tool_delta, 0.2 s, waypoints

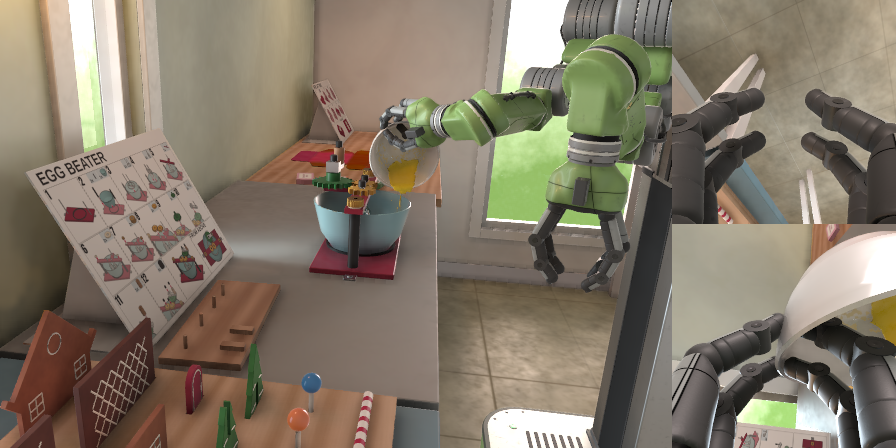R 123 169 1200, -51 19 84, 42 91 5, 0, tips 19 -4 145, 18 10 144, -18 6 144, -18 -7 146. L 321 285 705, 0 100 0, 84 0 -55, 29, tips 19 22 147, 18 -22 147, -18 -22 147, -18 22 146. Base. Camera 1269, 1 31 95, 100 -3 0

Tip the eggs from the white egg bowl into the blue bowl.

R498500496504502498500t499522487i501464475m501462471r501534478 L501500500500500500500i500501500m500501500r500500500 B500500500
